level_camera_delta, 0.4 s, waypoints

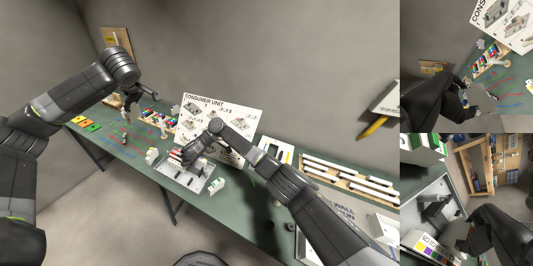R -67 505 401, -51 80 31, -52 0 -86, 25, tips 12 19 124, 14 74 125, 6 45 62, -10 43 56, -22 42 50. L -275 257 478, -57 82 9, -17 0 -99, 25, tips 15 -20 124, 15 -74 125, 7 -45 62, -10 -43 56, -22 -42 51. Base. Head 10 39. Camera 572, 0 64 76, 100 0 0

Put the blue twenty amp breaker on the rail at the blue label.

R499502503500500498485t503516497i503484497m500500500r500500500l500500500 L498502503500500500485t501485497i502515497m500500500r500501500l501501501 B500499500 E500500
